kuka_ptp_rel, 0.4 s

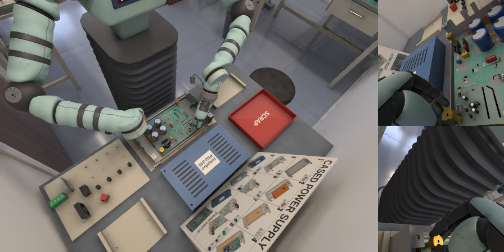R joints 33 51 -47 98 127 -106 -64, 328 -214 47, 0 -1 -100, -75 66 -1, 6, tips 4 29 103, 18 44 104, 4 50 105. L joints 60 29 -75 86 66 -49 30, 467 -26 52, -1 1 -100, -54 84 1, 19, tips 13 -23 104, 17 -56 105, 4 -55 105. Torso joints 322. Base. Camera 699 -352 731, -31 37 -88, 65 75 8

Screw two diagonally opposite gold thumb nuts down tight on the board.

R: PTP_REL {A1 -10.81, A2 2.76, A3 8.72, A4 6.85, A5 -12.03, A6 18.14, A7 13.96}
R: GRIP(0.0)
R: SET_thumb({thumb_x 2.4, thumb_y 0.9, thumb_z -0.5})
R: SET_index({index_x -0.1, index_y 0.9, index_z 0.4})
R: SET_middle({middle_x -0.4, middle_y -1.2, middle_z -0.7})
L: PTP_REL {A1 -3.27, A2 -1.37, A3 2.14, A4 1.96, A5 -10.11, A6 -6.22, A7 16.59}
L: GRIP(19.1)
SET_torso({t1 1.5})
